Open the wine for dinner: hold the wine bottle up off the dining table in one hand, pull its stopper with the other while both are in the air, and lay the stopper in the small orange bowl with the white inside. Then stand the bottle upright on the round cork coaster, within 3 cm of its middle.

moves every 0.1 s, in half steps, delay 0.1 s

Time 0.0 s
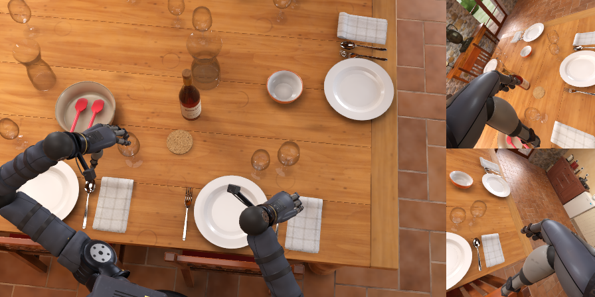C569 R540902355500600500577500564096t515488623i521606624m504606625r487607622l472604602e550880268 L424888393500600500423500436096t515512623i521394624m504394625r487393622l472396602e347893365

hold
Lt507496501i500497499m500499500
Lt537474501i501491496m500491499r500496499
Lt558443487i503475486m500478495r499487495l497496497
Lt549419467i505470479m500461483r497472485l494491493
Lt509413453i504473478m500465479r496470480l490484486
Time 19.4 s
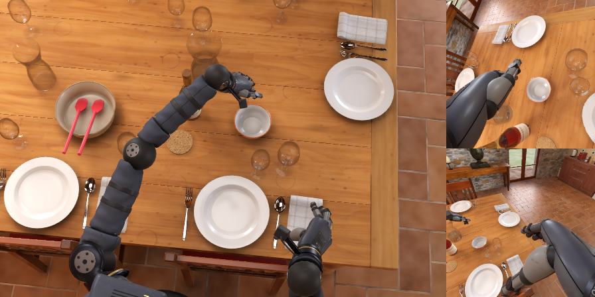C569 R548844333467584543579499562096t515488623i521606624m504606625r487607622l472604602e553866246 L513921449484597484425477438000t556397574i522383618m505387622r484365607l462382590e444892395

hold
hold
L500498500
hold
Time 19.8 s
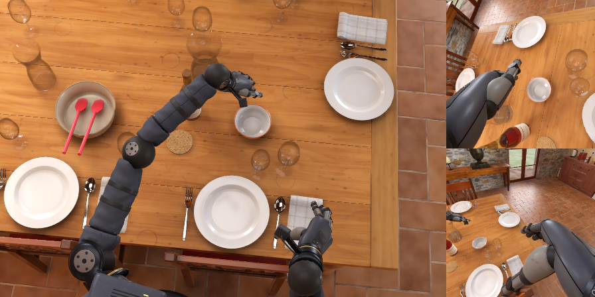C569 R548844333467584543579499562096t515488623i521606624m504606625r487607622l472604602e553866246 L513920449484597483425477438000t556397574i522383618m505387622r484365607l462382590e443891395

hold
Lt501500500
Lt512510506i499502501m500509501r500502502
Lt521537524i496506503m499539496r501526513l500508507
Lt508567541i494509504m500559476r504575504l506545515
Lt471588543i495509504m501554460r505586471l514573494
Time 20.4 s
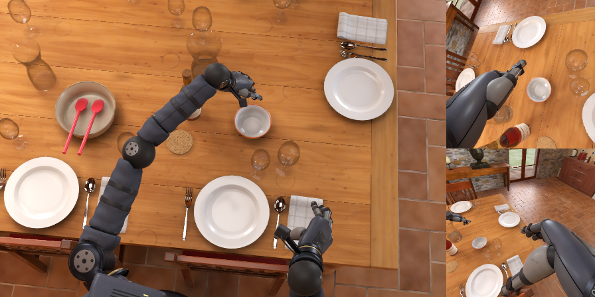C569 R548844333467584543579499562096t515488623i521606624m504606625r487607622l472604602e553866246 L513920449484597483425477438003t573418590i519386620m505414621r485383617l463387595e443891395

Lt445576527m500529459r504560447l515565463
Lt450550508i498503501m501510479l506533459
Lt475525498m501502493r501503482l506507476
Lt490511497m501501496r501500494l504500494
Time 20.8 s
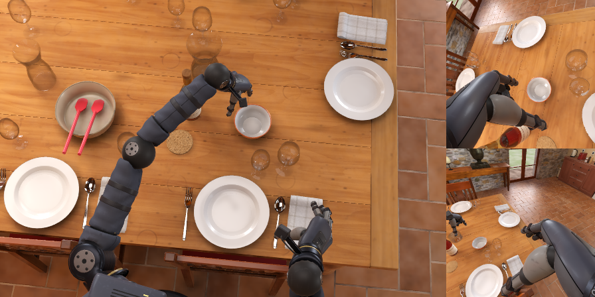C569 R548844333467584543579499562096t515488623i521606624m504606625r487607622l472604602e553866246 L513920449484597483425477438065t522505625i515394624m506456578r489460569l477462566e443891395

L496500501499498498500t495495500i500505502l501499496
L487500506500494494500t496488501i500512502r500500499
L476502509501488487500t498486500
L461506515499480482500t499489500i500512500
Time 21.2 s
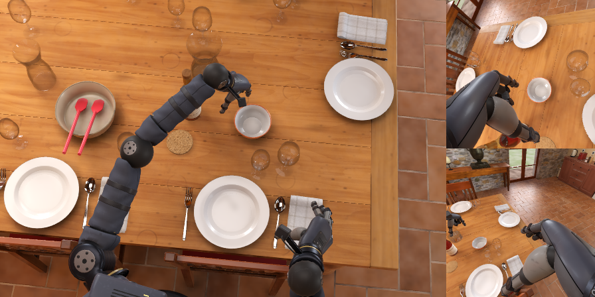C569 R548844333467584543579499562096t515488623i521606624m504606625r487607622l472604602e553866246 L512920449488598483426480436056t516501625i515403626m506457575r490460566l478461560e437893398

L451506518500476477500t500490500i500510500
L449506517499474475500t500493500i500510500
R499500498 L449508517499474475500t501481498i501514500m500500498r500500499l501500498
L451506516499474475500t500499500i500502500m500500499r500501500l501500499
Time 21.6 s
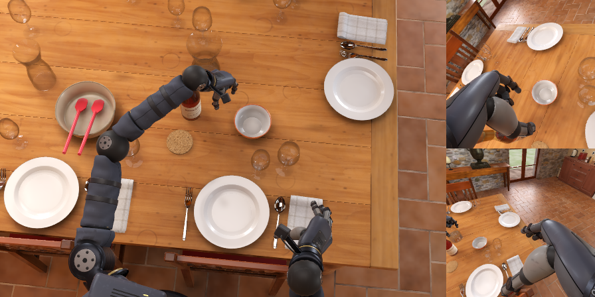C569 R548844334467584543579499562096t515488623i521606624m504606625r487607622l472604602e553866246 L503922453505598483435490425039t515490625i515415626m506457575r490460566l478461560e421898402

L452508516500474477500t501487498i501514498r500500499
L451508516500476477500t499507501i499496500m500500501r500500501
L451508516499476475500t499506500e423514491
L451508516499474475500
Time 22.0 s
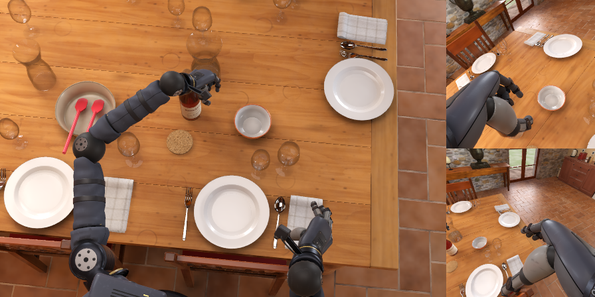C569 R548844333467584543579499562096t515488623i521606624m504606625r487607622l472604602e553866246 L492924457529595486452502412028t515483624i515423625m506457574r490460566l479461559e398904402

L451508516499474475500t500504500
L452508516499476475500
L452510516500476477500
L452510516500474477500
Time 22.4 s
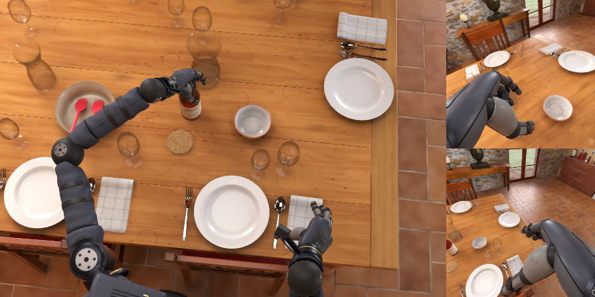C569 R548844333467584543579499562096t515488623i521606624m504606625r487607622l472604602e553866246 L482925461548587494471509405037t515489624i515418626m506457574r490460566l479461559e384908398

L452510516499474475500
L452508514501474475500
L452508514502474477500
L452510516500476477500
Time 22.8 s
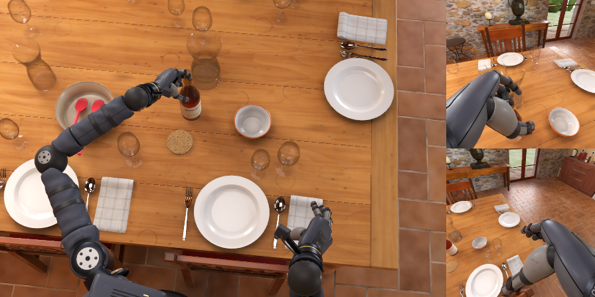C569 R548844333467584543579499562096t515488623i521606624m504606625r487607622l472604602e553866246 L472927465564577506493513401037t515489624i515418626m506457574r490460566l479461559e372910393

L455512517499476475500
L459516516499474475500
L466520518497474476500
L476528526497476474500
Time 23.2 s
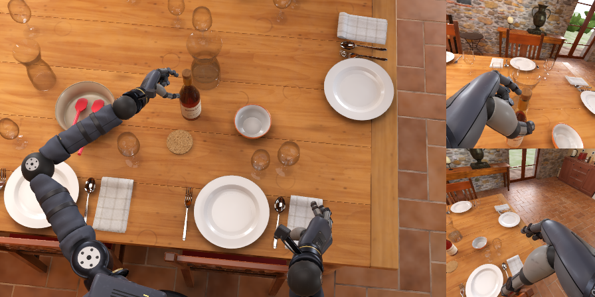C569 R548844333467584543579499562096t515488623i521606624m504606625r487607622l472604602e553866246 L462930469575564519515512402037t515489624i515418626m506457574r490460566l479461559e365911388

L489536528497478474500
L502542529493480477500
L510540528495484481500
L513532523496488487500
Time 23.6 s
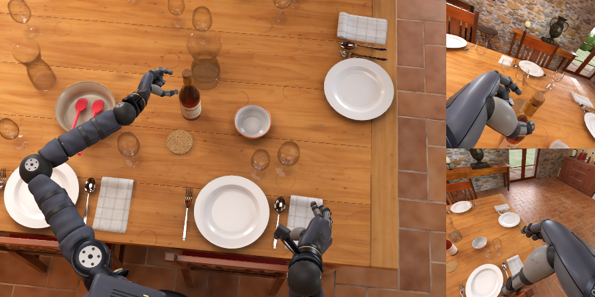C569 R548844333467584543579499562096t515488623i521606624m504606625r487607622l472604602e553866246 L461937476581550529531504405037t515489624i515418626m506457574r490460566l479461559e367912390

L509524516497492490500
L504510507498496494500
L501502502
hold
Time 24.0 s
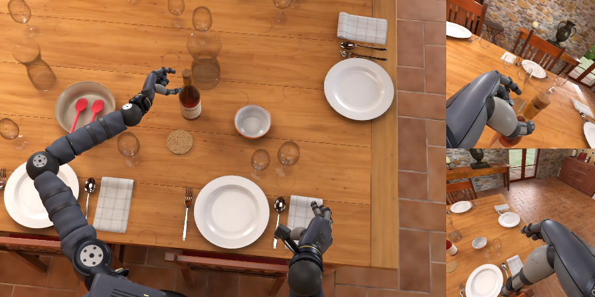C569 R548844333467584543579499562096t515488623i521606624m504606625r487607622l472604602e553866246 L463941479583546532536500407037t515489624i515418626m506457574r490460566l479461559e369913391

hold
L510504505
L522512510
L533518513
